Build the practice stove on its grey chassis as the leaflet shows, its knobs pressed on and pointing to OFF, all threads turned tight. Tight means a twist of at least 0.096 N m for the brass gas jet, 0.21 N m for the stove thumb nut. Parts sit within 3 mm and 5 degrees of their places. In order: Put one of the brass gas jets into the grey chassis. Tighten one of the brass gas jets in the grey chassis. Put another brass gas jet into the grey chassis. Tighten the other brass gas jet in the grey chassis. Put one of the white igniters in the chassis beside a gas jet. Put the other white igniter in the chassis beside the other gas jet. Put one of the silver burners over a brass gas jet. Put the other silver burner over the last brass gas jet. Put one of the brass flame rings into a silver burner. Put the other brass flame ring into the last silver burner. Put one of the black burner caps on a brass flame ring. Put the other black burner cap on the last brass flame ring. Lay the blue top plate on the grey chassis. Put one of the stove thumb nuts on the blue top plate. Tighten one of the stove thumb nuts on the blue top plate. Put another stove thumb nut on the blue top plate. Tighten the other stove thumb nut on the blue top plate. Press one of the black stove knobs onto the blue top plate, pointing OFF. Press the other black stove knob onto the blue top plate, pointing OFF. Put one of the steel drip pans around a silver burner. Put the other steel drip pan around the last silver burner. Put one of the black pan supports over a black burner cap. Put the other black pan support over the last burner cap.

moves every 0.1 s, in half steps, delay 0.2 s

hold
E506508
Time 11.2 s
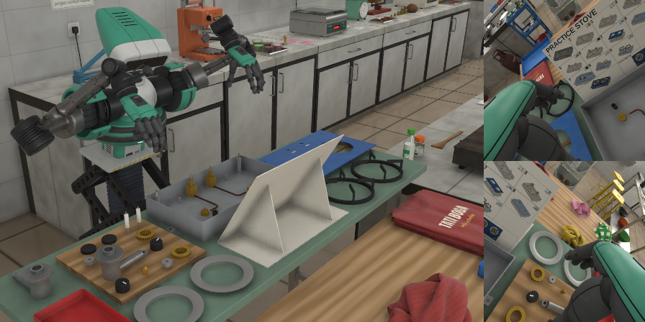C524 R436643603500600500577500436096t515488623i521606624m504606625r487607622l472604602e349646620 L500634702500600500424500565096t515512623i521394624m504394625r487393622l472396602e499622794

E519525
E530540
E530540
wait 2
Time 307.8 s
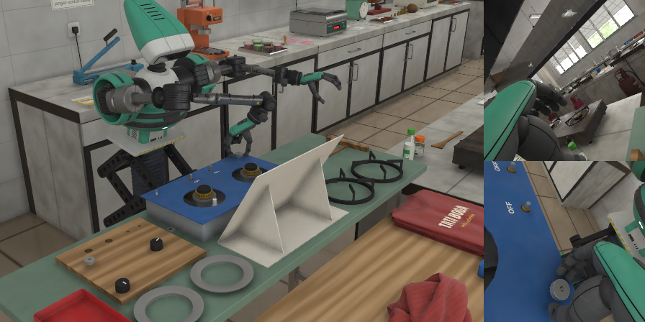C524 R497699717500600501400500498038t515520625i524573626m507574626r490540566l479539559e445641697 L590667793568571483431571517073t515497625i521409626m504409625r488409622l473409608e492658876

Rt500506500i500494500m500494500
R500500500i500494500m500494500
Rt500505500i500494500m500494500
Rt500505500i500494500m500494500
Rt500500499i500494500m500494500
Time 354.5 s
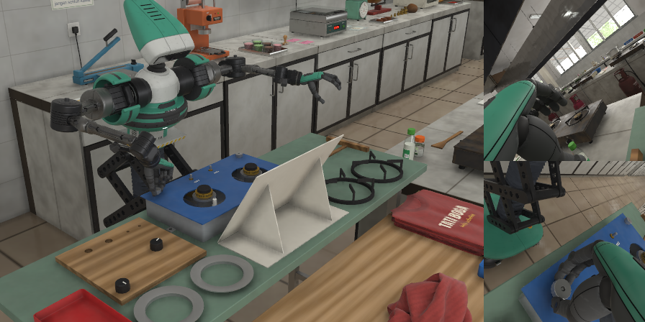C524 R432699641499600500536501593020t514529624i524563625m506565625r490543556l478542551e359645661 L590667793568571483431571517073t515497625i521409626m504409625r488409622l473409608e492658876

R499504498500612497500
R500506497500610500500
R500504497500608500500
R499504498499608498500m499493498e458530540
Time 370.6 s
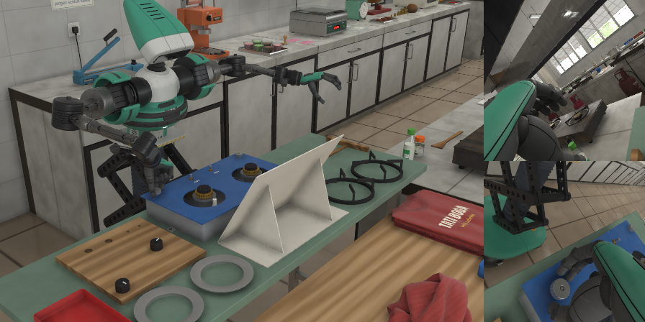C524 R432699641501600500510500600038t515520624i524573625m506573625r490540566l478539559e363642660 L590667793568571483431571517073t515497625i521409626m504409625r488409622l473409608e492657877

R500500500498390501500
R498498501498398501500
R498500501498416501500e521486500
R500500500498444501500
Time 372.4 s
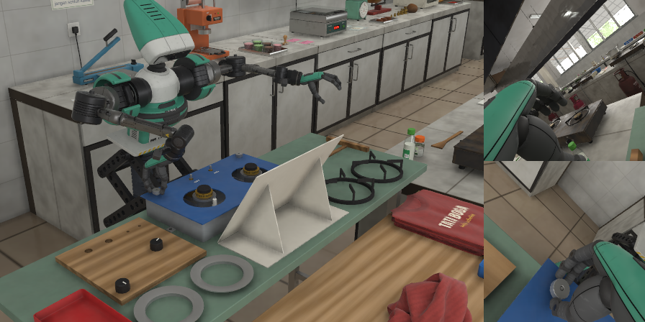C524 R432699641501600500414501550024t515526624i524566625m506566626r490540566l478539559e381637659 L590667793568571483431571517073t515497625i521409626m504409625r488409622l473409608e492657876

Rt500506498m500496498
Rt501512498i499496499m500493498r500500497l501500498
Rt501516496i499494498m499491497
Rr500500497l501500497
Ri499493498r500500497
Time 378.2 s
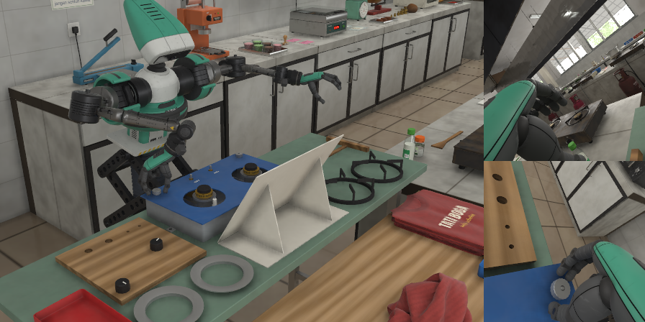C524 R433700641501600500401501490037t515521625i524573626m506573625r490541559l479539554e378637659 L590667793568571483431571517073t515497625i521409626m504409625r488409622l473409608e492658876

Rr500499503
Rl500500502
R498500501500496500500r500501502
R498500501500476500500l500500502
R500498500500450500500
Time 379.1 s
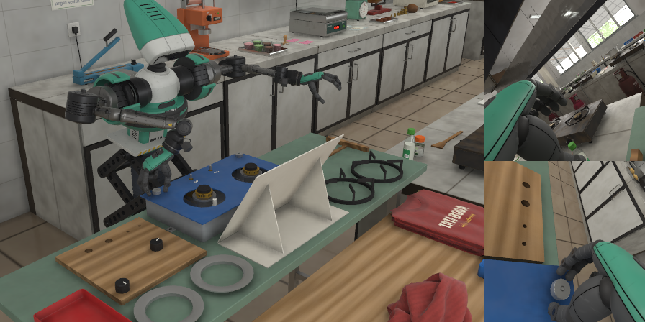C524 R432700640500600500409501458038t515520625i524573626m506574625r490540566l478539560e373637659 L590667793568571483431571517073t515497625i521409626m504409625r488409622l473409608e492658876

R498500501500390500500
R500500500499390498500
R500500500499390498500
R498500501500390500500
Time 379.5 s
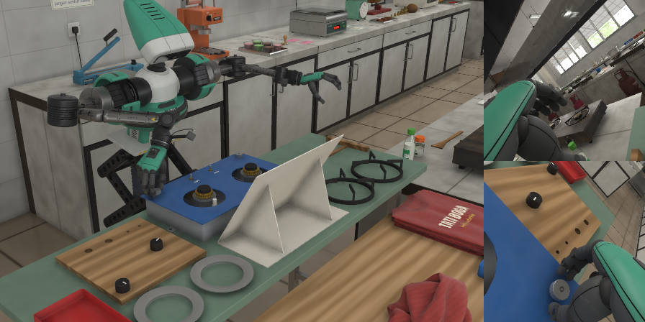C524 R432700641500600501467501406038t515520625i524573626m506574625r490540566l478539560e356642662 L590667793568571483431571517073t515497625i521409626m504409625r488409622l473409608e492657876

R497500500500390500500
R499500498502390499500
R499500498502392499500
R499500498500394497500
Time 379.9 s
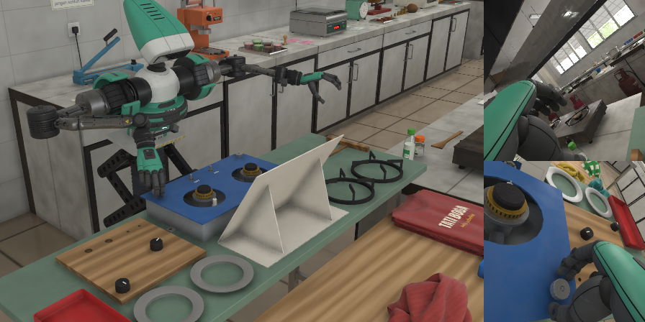C524 R432700641499600500545500410038t515520625i524573626m506574625r490540566l478539560e336655672 L590667793568571483431571517073t515497625i521409626m504409625r488409622l473409608e492657876

R497500497500394497500
R499500496502394499500
R500498497503394500500
R502498499503392500500
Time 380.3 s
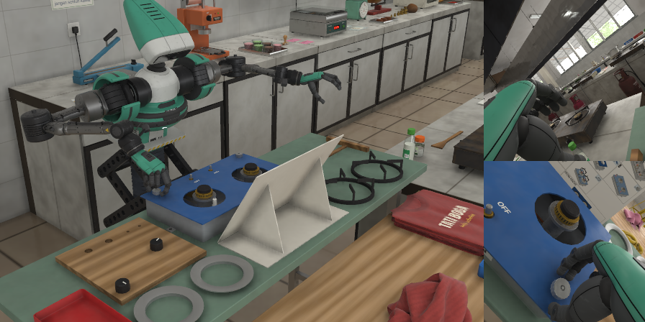C524 R432700641499600499595500468038t515520625i524573626m506574625r490540566l478539560e331658677 L590667793568571483431571517073t515497625i521409626m504409625r488409622l473409608e492657876

R500498500502388499500
R500498500502388499500
R503500500502388499500e592452451
R503500500500388500500
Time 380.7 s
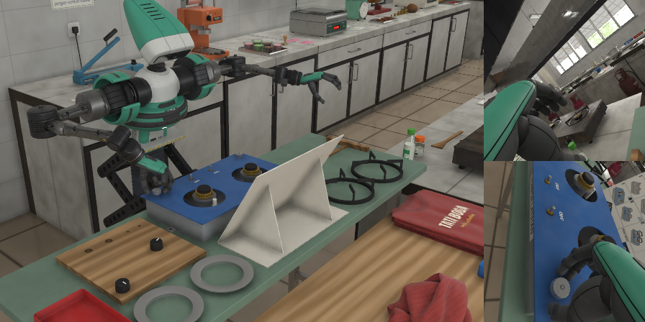C524 R432700640500600499590501544038t515520625i524573626m506574625r490540566l478539560e340652669 L590667793568571483431571517073t515497625i521409626m504409625r488409622l473409608e492657876

R502498499500390500500e599462466
R498500501501390502500
R500498500500388503500e589478485
R500498500498388501500
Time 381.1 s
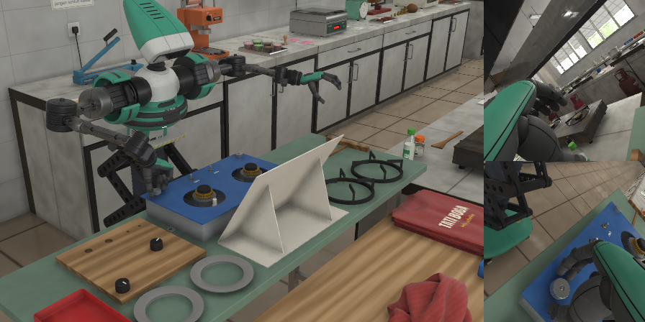C524 R432700641501600500531500595038t515520625i524573626m506574625r490540566l478539560e360643661 L590667793568571483431571517073t515497625i521409626m504409625r488409622l473409608e492657876

R500500500498390501500e567482496
R500500500498390501500
R500500500498404501500e537484500
R500500500500426503500
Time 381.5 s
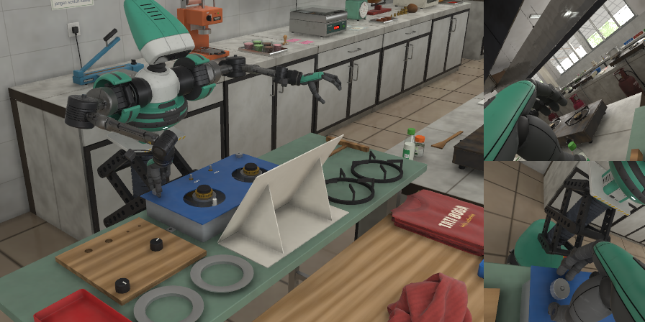C524 R432699641501600500453500588038t515520625i524573626m506574625r490540566l478539560e376640658 L590667793568571483431571517073t515497625i521409626m504409625r488409622l473409608e492658876

R499498498498456501500e508488501
hold
hold
R498502501
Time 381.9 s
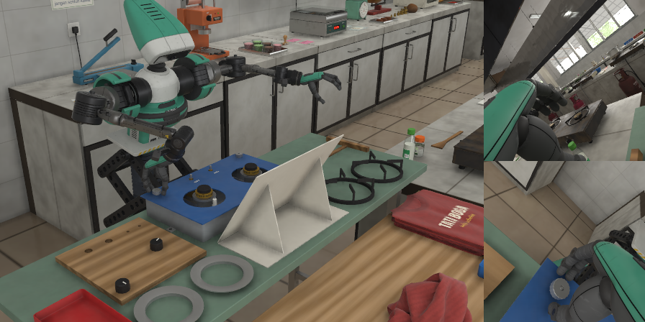C524 R433699641500600500414500551038t515520625i524573626m506574625r490540566l478539560e381637659 L590667793568571483431571517073t515497625i521409626m504409625r488409622l473409608e492657876

Rt500502500i500498500m500499500
R500500500t500506500i500494500m500495500
hold
Rt500505500i500494500m500495500
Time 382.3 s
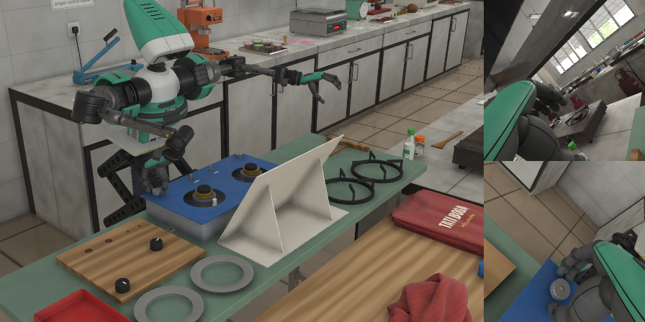C524 R432700641501600500414501550038t515520625i524573626m506574625r490540566l478539560e381637659 L590667793568571483431571517073t515497625i521409626m504409625r488409622l473409608e492657876

Rt500505500i500494500m500495500
Rt500505500i500494500m500495500
Rt500500499i500499500m500495500
Rt501505499i499496499m500499500
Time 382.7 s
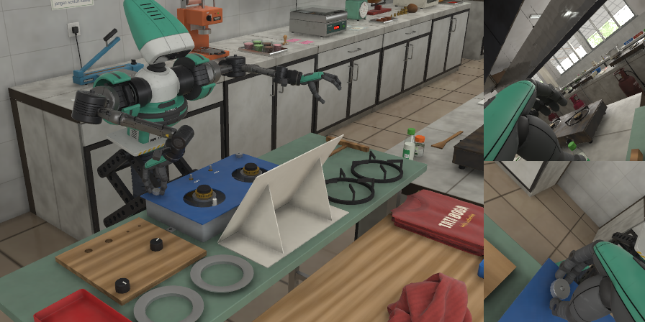C524 R432699640501600500414501550025t515527625i524565626m506567625r490540566l478539560e381637659 L590667793568571483431571517073t515497625i521409626m504409625r488409622l473409608e492657876

Rt502519495i498490497m499493497r500501498l501500498
Rt503530489i498485495m499488494r500500497
Rt503531488i498484494m499487494r500500497l501501497
R498500501500520500500t504531488i497482494m500486494r500500497
R498498501500544500500t504525491i497485495m500489496r500500497l501500498
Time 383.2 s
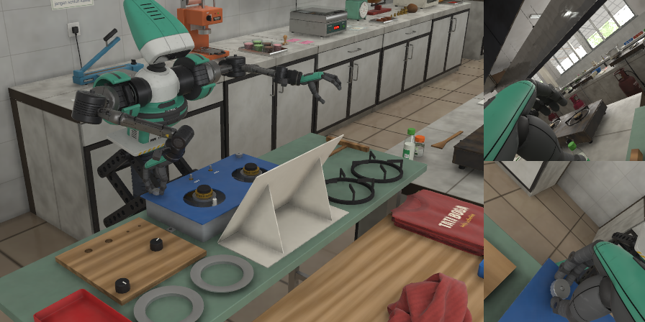C524 R432700640501600500414501550020t514529624i524564626m506564625r490540564l479539558e381637659 L590667793568571483431571517073t515497625i521409626m504409625r488409622l473409608e492657876

R498500501500574500500r500500497l500500498e485506497
R500500500500596500500t505529489i497484494m499488495r500500497l500500498
R500500500500608500500t504527490i498485495m499489495r500500497l500500498
R500500500500612500500t505530488i497483494m500487495l500501498e434512503
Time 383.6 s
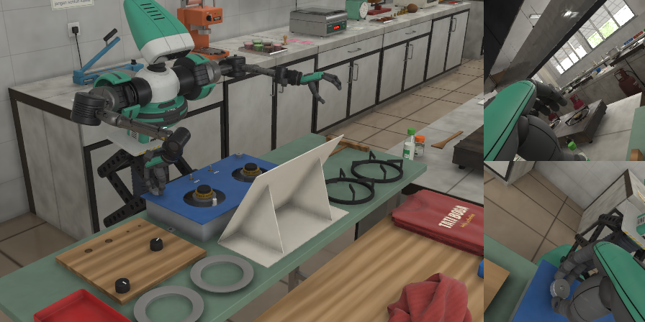C524 R432700641500600500426500567020t514529624i524563626m506564625r490540561l479540556e379638659 L590667793568571483431571517073t515497625i521409626m504409625r488409622l473409608e492657876

R498500501500612500500t504527490i497485494m500489495r500501498l500501498
R498500501499612498500l500501498
R499500498499612498500i498485495
R499500498500612497500m500489496r499501499l500501499
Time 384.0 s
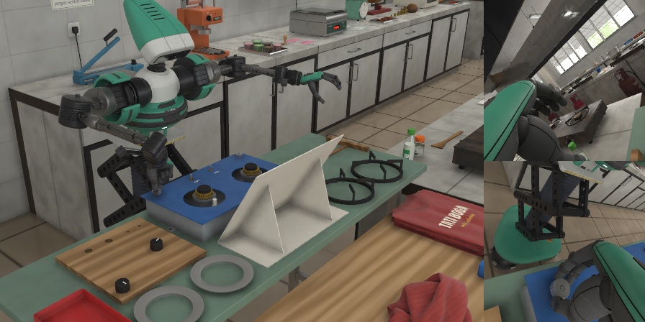C524 R432700641499600500505500600019t514529624i524564626m506564625r491540558l479541553e367641659 L590667793568571483431571517073t515497625i521409626m504409625r488409622l473409608e492657876

R499500498502610499500t505530488i497483494m500487495
R500500500500610500500r499501499
R500500500500612500500r500502499
R500500500499612498500t505533486i497481493m499486493
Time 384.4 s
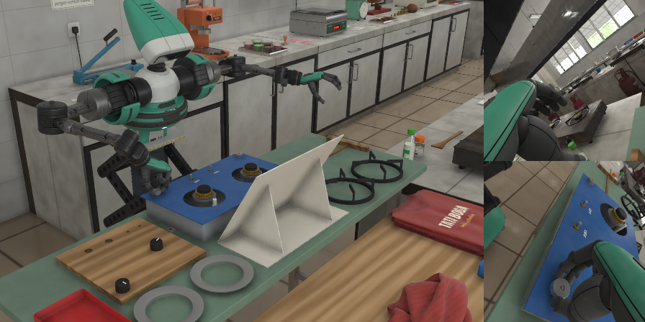C524 R432700641500600500576500565019t514529624i524564626m507564625r490541556l478542551e346648666 L590667793568571483431571517073t515497625i521409626m504409625r488409622l473409608e492657877

R500500500499608498500t505534485i497480492m499485493
R500500500500604500500e466524531
R502500499500604500500
R502500499500604500500
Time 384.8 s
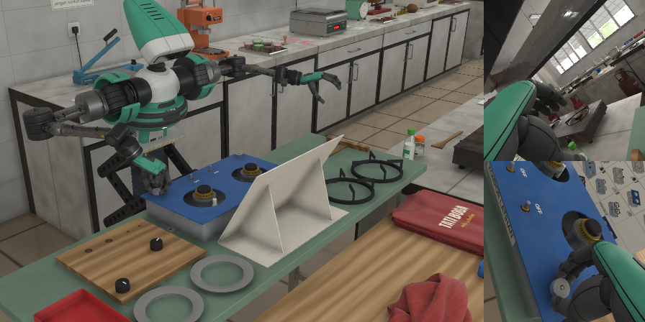C524 R432700641500600500600500491019t515530624i524564626m506564625r490543556l478542551e332657675 L590667793568571483431571517073t515497625i521409626m504409625r488409622l473409608e492657876

R502498499500596500500
R500498497500580500500
R500498497498560501500
R500498497498540501500
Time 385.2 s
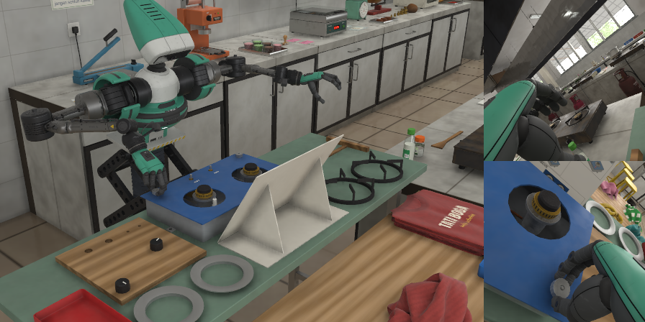C524 R432700641501600500569500428019t514530624i524563625m506564625r490543556l478542551e332657676 L590667793568571483431571517073t515497625i521409626m504409625r488409622l473409608e492658876

R500498497498530501500
R500498497501530502500t509535485i497482493
R499498496501534502500
R499498496501536502500
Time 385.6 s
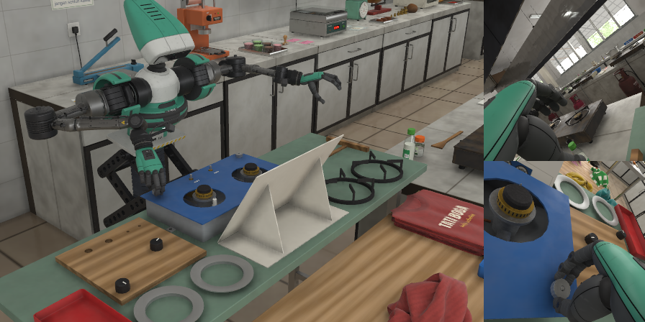C524 R432700641501600499542499409019t511529624i524562625m507564625r490543556l478542551e336654672 L590667793568571483431571517073t515497625i521409626m504409625r488409622l473409608e492658876

R500498497498538501500t512535485
R500498497498538501500
R497498497500538503500e534478479
R496498495501538502500t511535484i496484494m498483492
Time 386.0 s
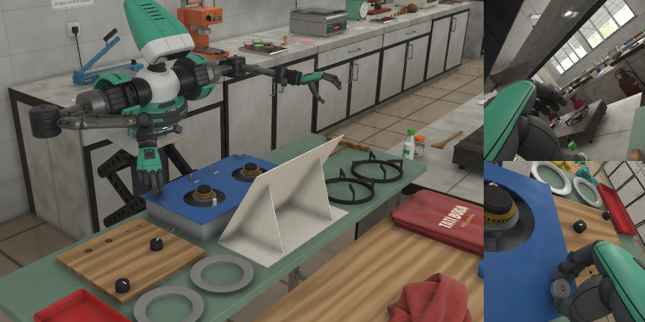C524 R433700641501600500518500402019t510529624i525561625m507564625r490543556l478542551e341652669 L590667793568571483431571517073t515497625i521409626m504409625r488409622l473409608e492658876

R496498498501538502500
R496498498501538502500e537480482
R495498497500538503500
R493498498500538503500
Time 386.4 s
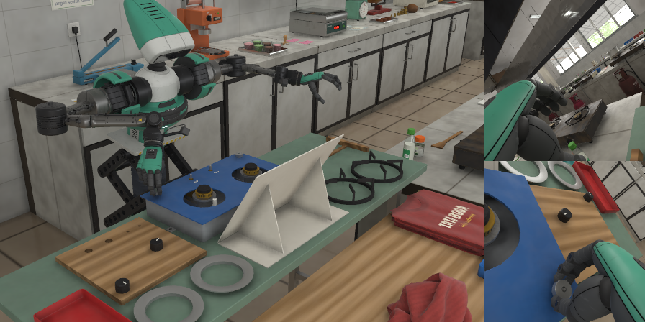C524 R433700641501600500493500400017t515530624i525560625m506565625r490543556l478542551e348648665 L590667793568571483431571517073t515497625i521409626m504409625r488409622l473409608e492657877

R493498498501540502500
R493498498501540502500e537482488
R493498501501538502500m499481491
R493498501501538502500e535480492 Le501500502
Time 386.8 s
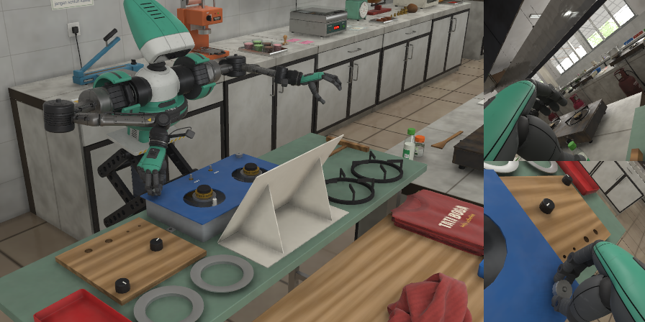C524 R433700641501600499471500404017t514530624i524560625m506566625r490543556l478542551e355645662 L591667793568571483431571517073t515497625i521409626m504409625r488409622l473409608e492657877

R493498501503536503500
R493498501503532503500
R492498499500522503500
R492498499500512503500t514533485m501480491
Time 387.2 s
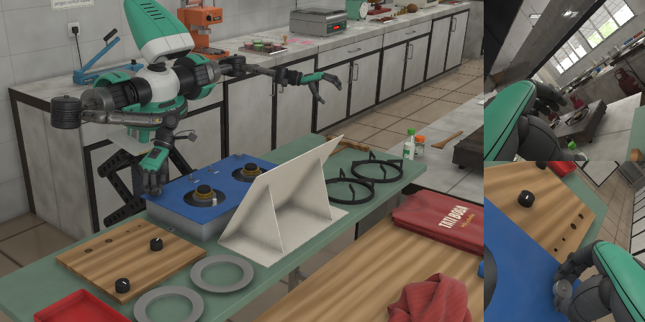C524 R433700641502600500445500416017t511531624i525559625m504566625r490543556l478542551e362641660 L590667793568571483431570517073t515497625i521409626m504409625r488409622l473409608e492657876

hold
Rt516534485
hold
Rt510520494i497492497m500489496
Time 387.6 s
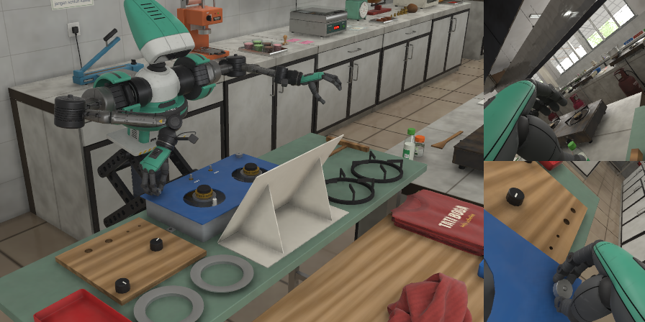C524 R433700640501600499438500421016t510531624i525558625m505566625r490543556l478542551e364641660 L590667793568571483431571517073t515497625i521409626m504409625r488409622l473409608e492657877

Rt501502500i500499500m500499500
Rt500499500i500501500m500501500
Rt501499500i500502500m500502500
R494500502t501500500i500502500m500502500
Rt501499499i500502500m500503500
Rt502494499i499510500m500508500r500499502l500499501
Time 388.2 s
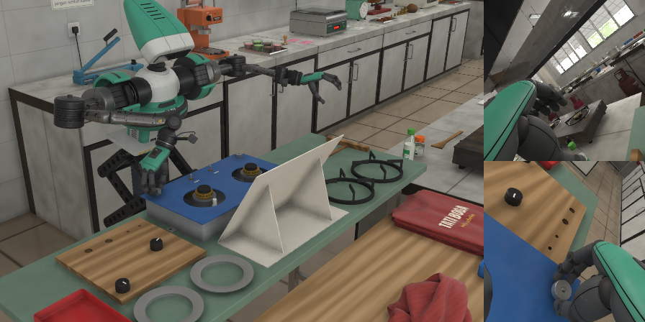C524 R433700640501600499437500422022t509527624i526561625m505567625r490543556l478542551e364641660 L590667793568571483431571517073t515497625i521409626m504409625r488409622l473409608e492657876

Rt504491500i499513500m501507500r500498506l500499503
Rt504494501i498510500m501504500r500499504l500499503
Rt503498501i498503500m501499500r500497504l501498506
Rt501501500i499499500r500498504
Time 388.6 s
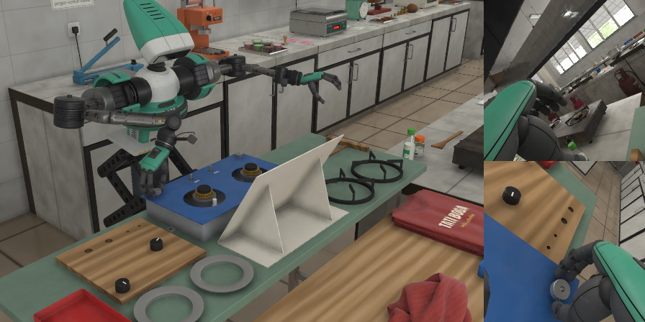C524 R432700641500600499437500422036t512522624i525571625m505574625r490542558l478541552e364641660 L590667793568571483431571517073t515497625i521409626m504409625r488409622l473409608e492657876

Rl500500503
R500498500500490500500r500500502l500500502
R500498500500468500500r500500502
R500500500502444499500
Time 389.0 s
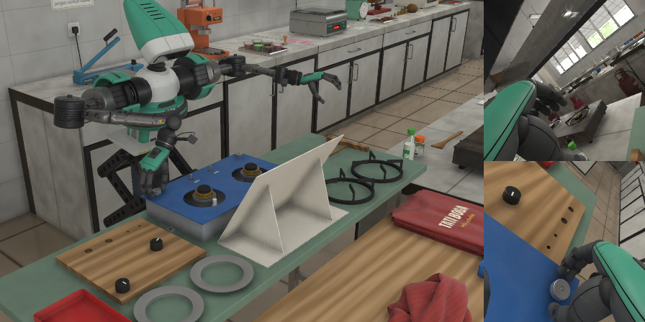C524 R432700641500600500437500422039t515520624i524573625m506574625r490539564l478539558e364641660 L590667793568571483431571517073t515497625i521409626m504409625r488409622l473409608e492657877

R497500500502420499500r500501501
R497500500500406500500
R498498501500400500500
R500498500500398500500
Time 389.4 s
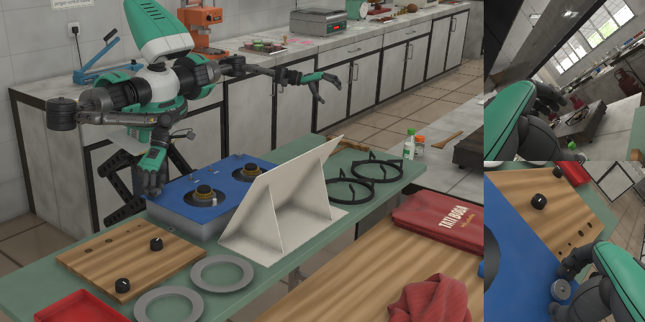C524 R433700641500600501470501405038t515520624i524573625m506574625r490540566l478539559e355644662 L590667793568571483431571517073t515497625i521409626m504409625r488409622l473409608e492657877

R500500500499398498500e420550554
R497500500499400498500
R497500500502400499500e454540541
R499498498502398499500
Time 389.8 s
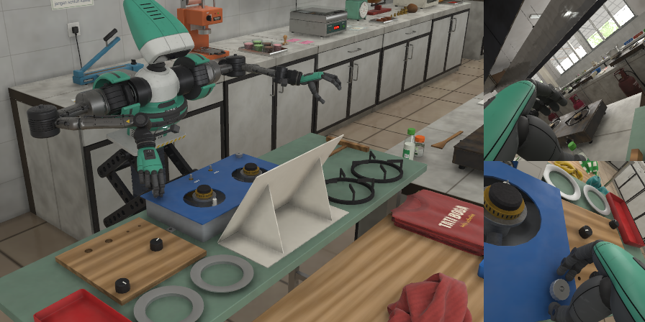C524 R432700641499600500541501409038t515520624i524573625m506574625r490540566l478539559e337654672 L590667793568571483431571517073t515497625i521409626m504409625r488409622l473409608e492657877

R502498499500398497500
R499500498502400499500
R500500500502400499500
R502500499502406499500
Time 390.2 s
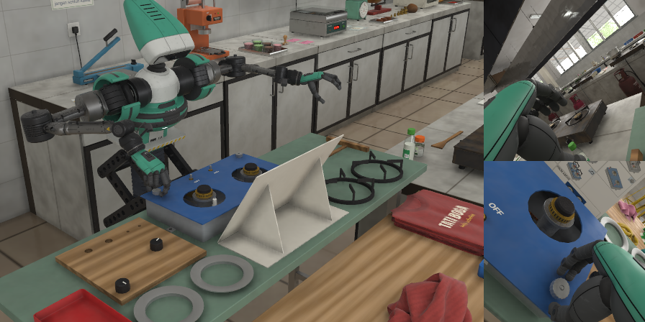C524 R432700641499600499592501460038t515520624i524573625m506574625r490540566l478539559e331659677 L590667793568571483431571517073t515497625i521409626m504409625r488409622l473409608e492657877

R502498499502424499500
R500498500502448499500
R500498500502474499500
R500500500
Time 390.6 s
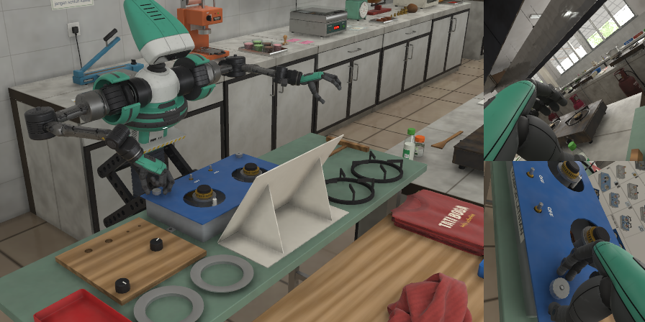C524 R432700640500600500597500523038t515520624i524573625m506574625r490540566l478539559e337654672 L590667793568571483431571517073t515497625i521409626m504409625r488409622l473409608e492657877

hold
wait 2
Rt500502500i500498500m500498500
Rt500504500i500495500m500495500
Rm500495500
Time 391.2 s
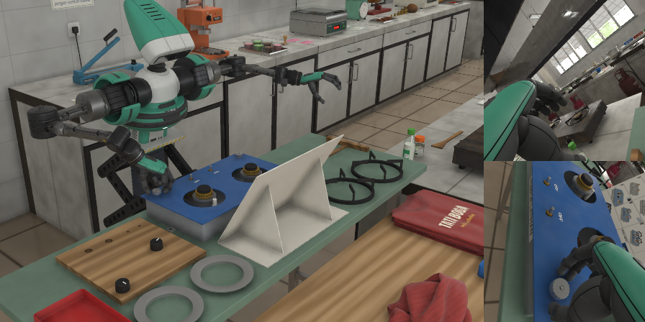C524 R432700641500600500594500534038t515520624i524573625m506573625r490540566l478539559e339653670 L590667793568571483431571517073t515497625i521409626m504409625r488409622l473409608e492657876

Rt500504500i500495500m500495500
Rt500504500i500495500m500495500
Rt500504500i500495500m500495500
Rt500504500i499500500m500495500
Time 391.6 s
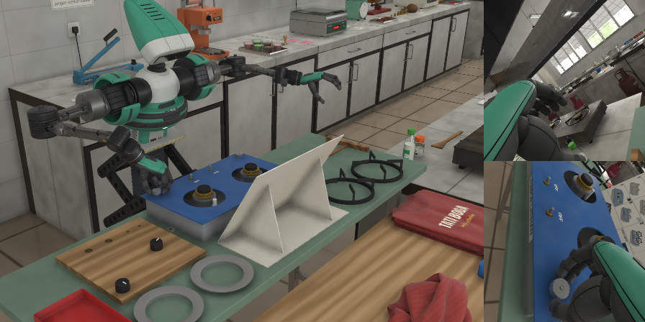C524 R432700641500600500594500534027t515525624i524567625m506567625r490540566l478539559e339653670 L590667793568571483431571517073t515497625i521409626m504409625r488409622l473409608e492657876

Rt500501500m500499500
Rt501512497i499492498m500494497r500500499l501500499
Rt503525491i499485495m500488494r500500497l501500497
Rt502523492i499486496
R498498501500508500500t503526490i498485495m499487494r500500497l501500497
